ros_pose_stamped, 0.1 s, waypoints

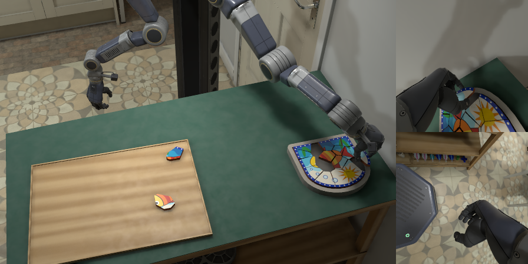R 170 -293 546, -56 0 -83, 83 -1 -56, 32, tips 15 23 124, 21 70 125, 4 70 125, -12 70 122, -28 73 109. L 259 793 875, 1 -1 -100, 77 -63 1, 15, tips 15 -26 124, 15 -68 125, 7 -44 66, -10 -42 59, -22 -41 53. Base. Camera 1294 810 1984, -59 -34 -74, -48 87 -2
right_pose: {position: {x: 0.1696, y: -0.2932, z: 0.5457}, orientation: {x: -0.677, y: -0.675, z: 0.209, w: 0.205}}
right_gripper: {position: 0.0315}
right_thumb: {thumb_x: 0.0150, thumb_y: 0.0233, thumb_z: 0.1242}
right_index: {index_x: 0.0209, index_y: 0.0699, index_z: 0.1255}
right_middle: {middle_x: 0.0041, middle_y: 0.0697, middle_z: 0.1254}
right_ring: {ring_x: -0.0124, ring_y: 0.0701, ring_z: 0.1218}
right_little: {little_x: -0.0276, little_y: 0.0726, little_z: 0.1094}
left_pose: {position: {x: 0.2591, y: 0.7930, z: 0.8752}, orientation: {x: 0.904, y: 0.427, z: 0.001, w: 0.004}}
left_gripper: {position: 0.0151}
left_thumb: {thumb_x: 0.0154, thumb_y: -0.0263, thumb_z: 0.1238}
left_index: {index_x: 0.0147, index_y: -0.0683, index_z: 0.1254}
left_middle: {middle_x: 0.0068, middle_y: -0.0445, middle_z: 0.0659}
left_ring: {ring_x: -0.0098, ring_y: -0.0417, ring_z: 0.0589}
left_little: {little_x: -0.0216, little_y: -0.0406, little_z: 0.0528}
base: {forward: 0.0000, left: 0.0000, turn_left: 0.000}

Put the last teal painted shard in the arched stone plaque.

right_pose: {position: {x: 0.1704, y: -0.2935, z: 0.5451}, orientation: {x: -0.677, y: -0.675, z: 0.208, w: 0.206}}
right_thumb: {thumb_x: 0.0150, thumb_y: 0.0230, thumb_z: 0.1244}
right_index: {index_x: 0.0209, index_y: 0.0700, index_z: 0.1255}
right_ring: {ring_x: -0.0125, ring_y: 0.0700, ring_z: 0.1218}
right_little: {little_x: -0.0275, little_y: 0.0725, little_z: 0.1094}
left_pose: {position: {x: 0.2619, y: 0.7908, z: 0.8764}, orientation: {x: 0.905, y: 0.424, z: 0.000, w: 0.002}}
left_gripper: {position: 0.0006}
left_thumb: {thumb_x: 0.0161, thumb_y: -0.0305, thumb_z: 0.1228}
left_index: {index_x: 0.0156, index_y: -0.0632, index_z: 0.1244}
left_middle: {middle_x: 0.0067, middle_y: -0.0445, middle_z: 0.0655}
left_ring: {ring_x: -0.0099, ring_y: -0.0417, ring_z: 0.0586}
left_little: {little_x: -0.0213, little_y: -0.0411, little_z: 0.0523}
base: {forward: 0.0018, left: -0.0018, turn_left: 0.000}
